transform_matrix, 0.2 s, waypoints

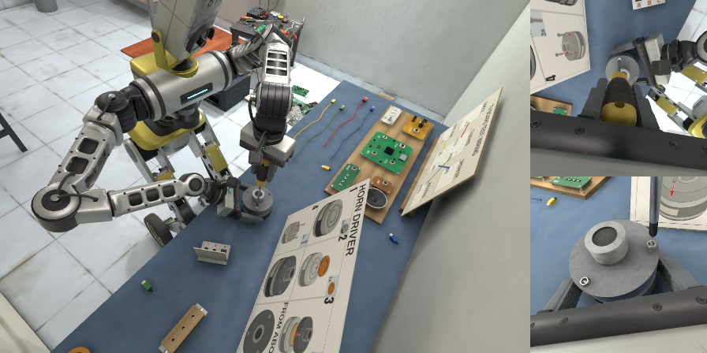R 439 -52 805, 56 66 -50, 76 -65 -1, 92. L 466 -80 1003, 0 0 -100, -98 -22 0, 33. Base. Camera 749 -440 1538, -39 51 -77, 71 69 10
right matrix: 0.328 0.761 0.560 0.439 0.377 -0.649 0.661 -0.052 0.866 -0.006 -0.500 0.805; gripper: 0.092
left matrix: 0.222 -0.975 -0.003 0.466 -0.975 -0.222 -0.004 -0.080 0.003 0.004 -1.000 1.003; gripper: 0.033
base: 0.000 0.000 0.000

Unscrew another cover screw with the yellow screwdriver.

right matrix: 0.329 0.760 0.560 0.440 0.378 -0.649 0.660 -0.052 0.865 -0.006 -0.501 0.804; gripper: 0.088
left matrix: -0.262 -0.965 -0.004 0.470 -0.965 0.262 -0.002 -0.078 0.003 0.004 -1.000 1.003; gripper: 0.018
